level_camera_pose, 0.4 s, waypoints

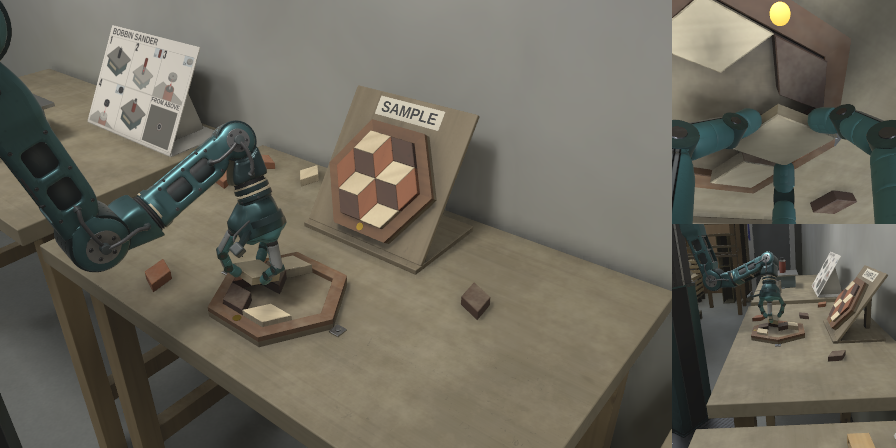R -174 674 988, -16 97 15, -69 -22 69, 46, tips 0 -29 152, 26 15 151, -30 17 152. Base. Camera 747, -2 51 86, 100 4 0
R457669497484597515431478569046t500500500i500500500m500500500 B500500500

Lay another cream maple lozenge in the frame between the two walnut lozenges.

R456669498483597516432476569032t500507498i491497497m513493496
